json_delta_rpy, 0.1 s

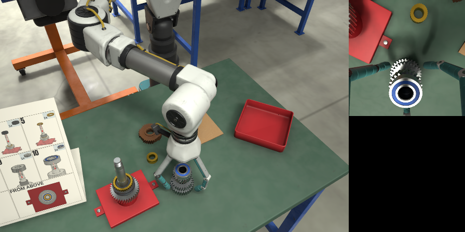R 759 -300 32, 0 0 -100, 1 100 0, 77, tips 0 -45 199, 39 23 199, -39 23 199. Base. Camera 1122 -508 765, -59 30 -75, 46 89 -1

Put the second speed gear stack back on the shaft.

{"arm": {"position": {"x": -0.1, "y": -0.1, "z": -1.5}, "grip": 0.39, "thumb": {"thumb_x": 0.0, "thumb_y": 3.7, "thumb_z": -0.5}, "index": {"index_x": -5.1, "index_y": -3.0, "index_z": -1.0}, "middle": {"middle_x": 5.1, "middle_y": -3.0, "middle_z": -1.0}}}
